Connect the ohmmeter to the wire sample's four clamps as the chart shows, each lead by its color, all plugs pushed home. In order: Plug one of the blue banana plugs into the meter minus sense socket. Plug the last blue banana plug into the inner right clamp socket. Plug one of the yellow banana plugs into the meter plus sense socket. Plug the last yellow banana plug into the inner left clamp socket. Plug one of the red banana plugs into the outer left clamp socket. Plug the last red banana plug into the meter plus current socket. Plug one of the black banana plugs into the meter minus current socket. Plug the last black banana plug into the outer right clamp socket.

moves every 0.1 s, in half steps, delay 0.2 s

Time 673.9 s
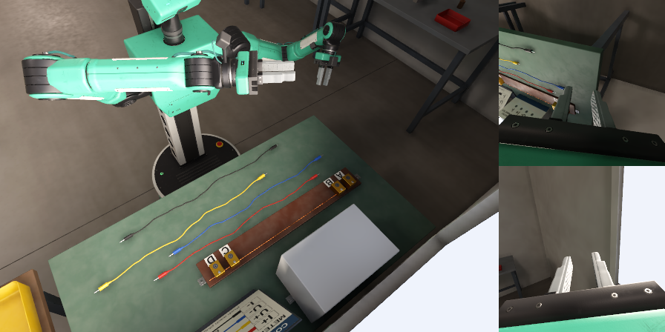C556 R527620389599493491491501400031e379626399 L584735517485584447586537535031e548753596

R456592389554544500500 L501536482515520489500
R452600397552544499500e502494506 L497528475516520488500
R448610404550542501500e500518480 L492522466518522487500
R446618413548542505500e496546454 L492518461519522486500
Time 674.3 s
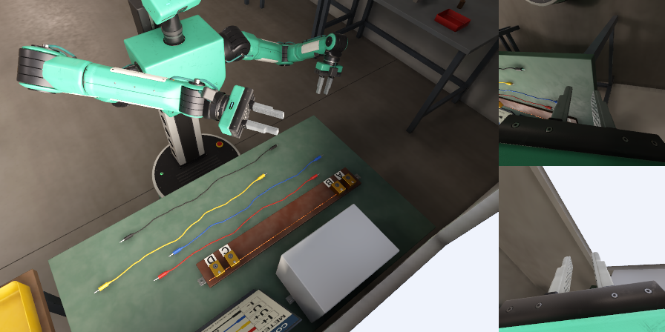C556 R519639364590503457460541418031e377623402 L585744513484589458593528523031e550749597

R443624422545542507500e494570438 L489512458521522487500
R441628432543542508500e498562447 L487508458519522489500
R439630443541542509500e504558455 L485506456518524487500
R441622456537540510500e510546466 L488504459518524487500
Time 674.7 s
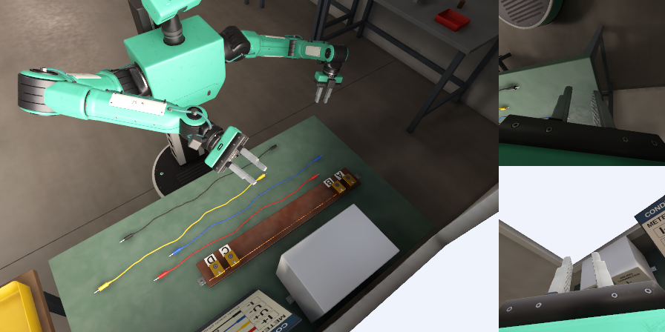C556 R507667346572525436437562453031e375636391 L583748504487596475598516510031e561735595

R452596471527532510500 L489502468515518489500
R464566484519522509500 L494500478510512493500e531422482
R470554492515518507500e511520487 L493500483508510494500e522460476
R471552491515518507500e506534478 L493498483506510495500e518500467
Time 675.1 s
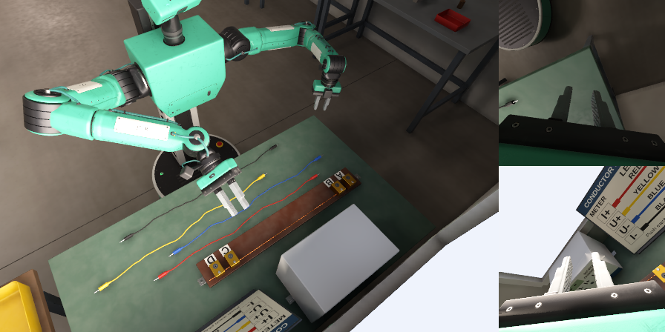C556 R497688339553545428425564484031e377643386 L581750496491599489600508497031e570715592

R466562488516520508500 L494500478508512494500e518538450
R452586488521528512500 L491502467515516489500
R440602492526536516500 L488502457518522487500e523572399
R433606497526538518500e520534480 L486502451521524487500e525544398
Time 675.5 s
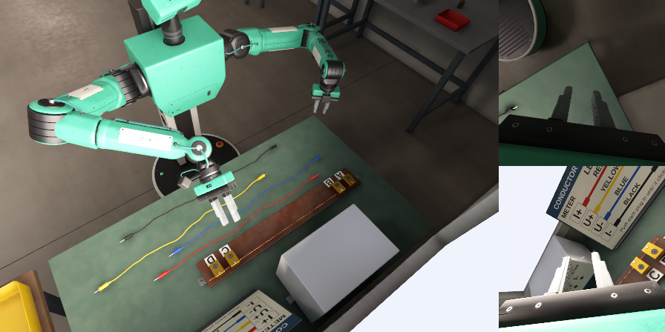C556 R489703337537558427419559506031e378648382 L580750491496600498599503487031e575721581

R432598502521536519500e517548475 L485500449521524487500e528500410
R432592505521536519500 L483500450519524486500e530466419
R431586511520536520500 L486500451519524486500e528448420
R431580518519536523500 L487500448521524487500e525444420
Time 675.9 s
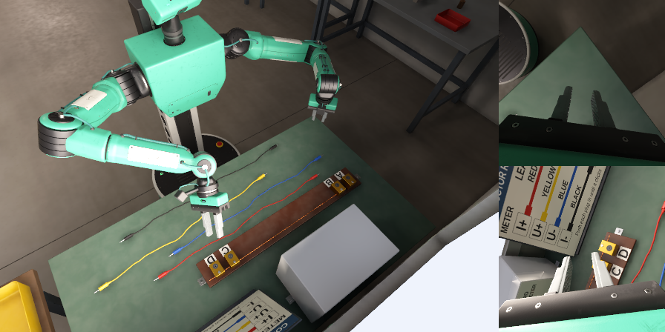C556 R475726336508573433418543538031e382656378 L578751479507599513595497469031e581722561

R432576522518536524500e524544482 L485502442522526486500e520442409
R424576525518538529500e522558479 L483504429525532484500e514436386
R418578530518542531500 L479506414529536482500e505434368
R426570531517538530500 L477510400531538478500e489438345
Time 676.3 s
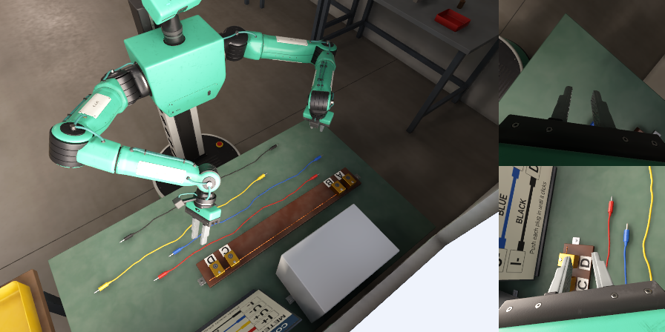C556 R459744341475580446427521565031e386665375 L575752466522594528586495449031e586709541

R441560528513530528500 L475520392532540476500e471440331
R463544517509520519500e524524495 L476524406529534482500e461446355
R483524507504510509500e516518495 L483524433519524486500e463456395
R496506505 L491516467510514493500e476472443
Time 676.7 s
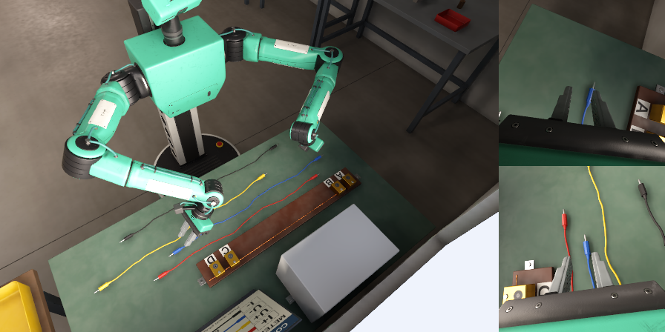C556 R447758346449577462441501581031e392672373 L571756444545580540567499426031e581696508

R499502506 L497506492503506498500
hold
hold
hold
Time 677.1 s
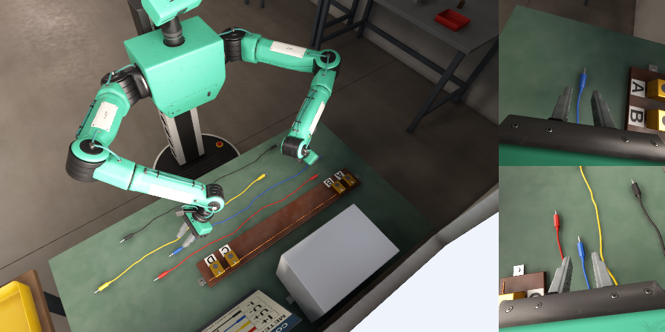C556 R446759346447576463442500582031e392673373 L570758439550576541562500422031e578692500

hold
hold
L497498502
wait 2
R489508495500498500500 L510508510500502500500e502488506
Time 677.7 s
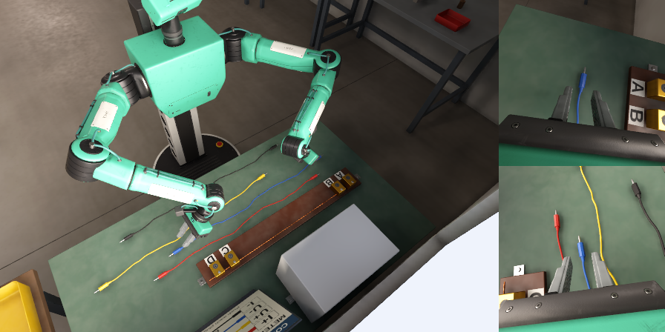C556 R446759346447577463442500582031e392673373 L569758439550577540562500422031e578692500

R479520488500496500500 L523522518500504500500e504478512
R471532481500494500500 L533532525500504500500e504478512
R469540478500492500500e472542488 L534540527500504500500e505490516
R479542485e477548489 L524540520498504501500e504506509
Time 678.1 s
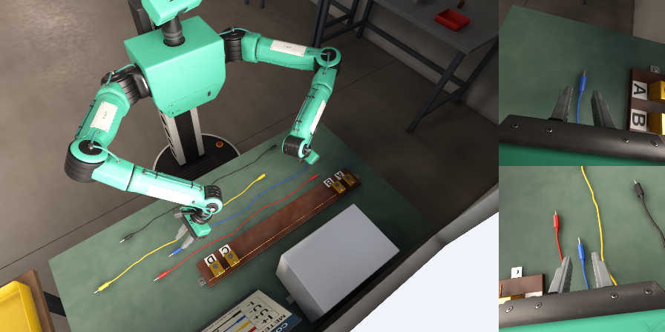C556 R443762344448577462441500581031e390675372 L573762442551577539561500421031e578688503

R488536494 L510536510
R497522500499498498500 L502524503
R500512503 L500514503
R500506503 L498504501
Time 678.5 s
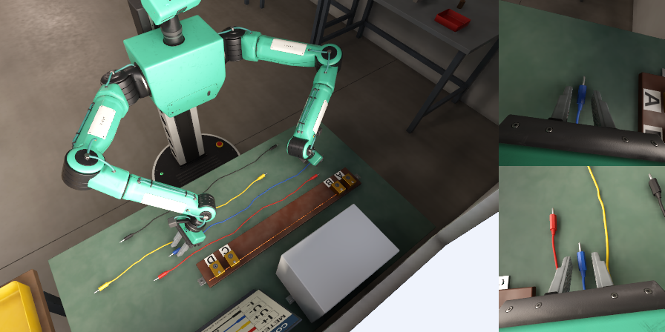C556 R440770341449577461438500579031e386682371 L577771445551577538559500420031e579690504

R498506501500500500500
hold
L500504500500500500500
R500506503502500499490 L498504501500500500491
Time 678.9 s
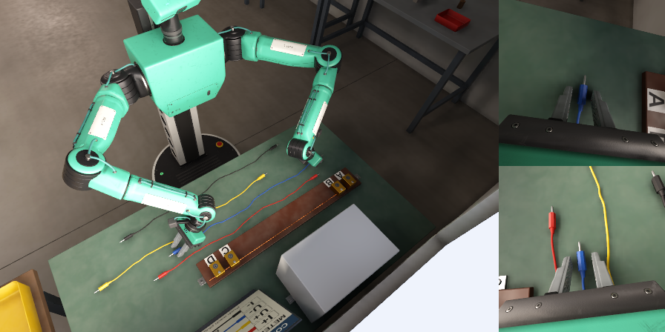C556 R440771341449576460438500578031e387682371 L577771445552577538559500420031e579690504

R500502503 L498502501
R498500501500500500478 L500500500500500500470
hold
hold
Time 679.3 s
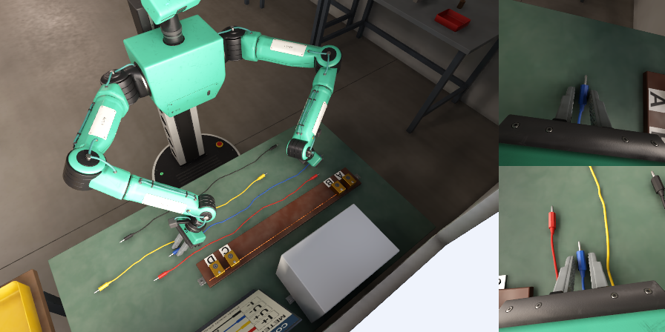C556 R440771341449576460438500578014e387682371 L577771445551577539559501419014e579690504

L500498503497500500500
R498498501 L498498501
R504492505 L493492498
R510484510500500497500 L487482492500502500500
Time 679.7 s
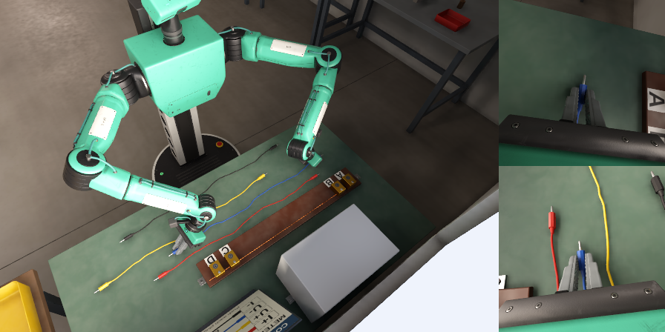C556 R440771341449576460438500578012e387682371 L577771445552577538559500419012e579690504

R517470513501504492500 L483464487500508500500
R518458514504506485500 L481450484500516500500
R517452513507508475500 L483438480500524500500
R513450508509512469500 L485434476500530500500e493462498
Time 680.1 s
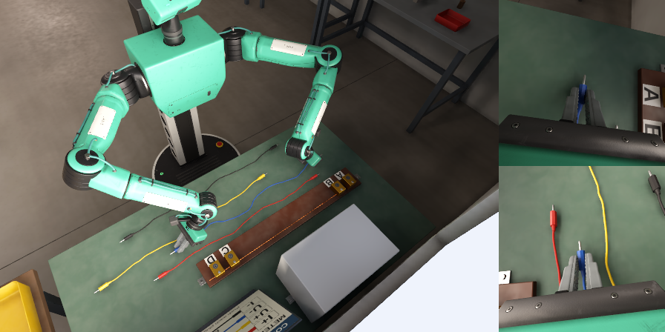C556 R443766343452579462439501579012e385680371 L575766443553577536556500417012e579687504

R515450504511514467500 L485436469500534500500e491460494
R518452501511512467500 L482440461500534500500e490462493
R522452499508512467500 L479446454499534498500
R524454500508514467500e469494505 L475454449499534498500
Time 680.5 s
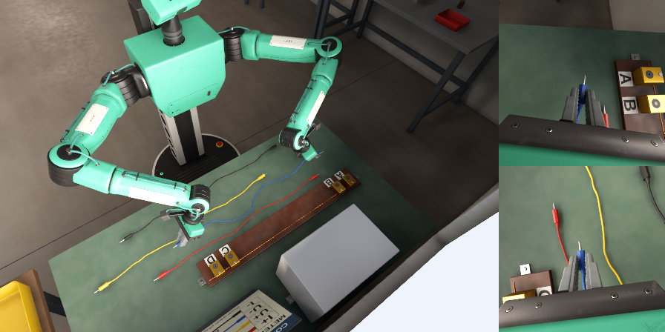C556 R446756344468590471448509585012e374677372 L572752436560577522535500406012e577678503

R530454498510512466500e474496504 L473462443500534500500
R534456495510512466500e478500504 L471466440500534500500
R534462495511512467500 L471474437500534500500
R538462495511512467500 L470478435499534498500
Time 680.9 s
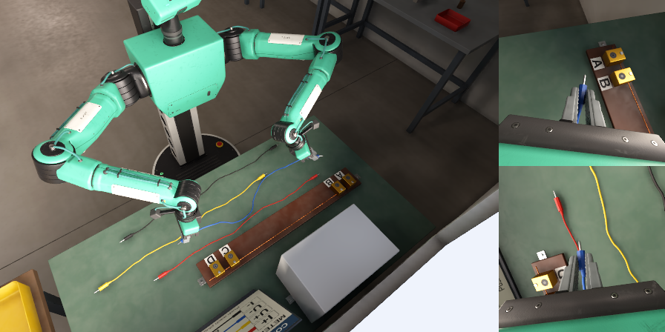C556 R453746344490598480459514590012e367676373 L566743424564577506510500400012e574673499

R541466492510514466500 L471484432499534498500
R543470491508514467500 L471488430498534501500
R546474489508512467500 L471494430498536501500
R548476487510512466500 L472498431500536500500
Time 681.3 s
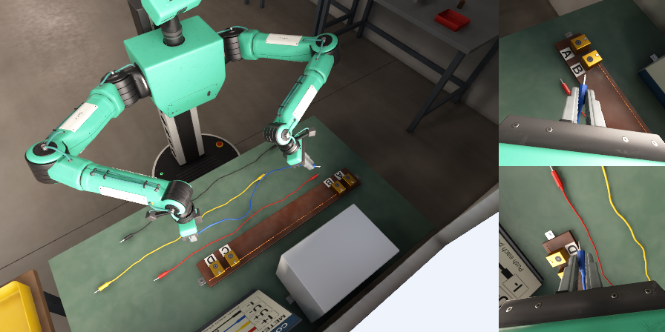C556 R461738342513598488472515595012e364678373 L560739409564577490484500401012e570672492

R548484487510512466500 L474500430500534500500e481506467
R549488486508512467500 L475504429498534501500e482508469
R548496487508512467500 L478508429497534500500e484514472
R548502487510514466500 L479512431497536500500e484518472
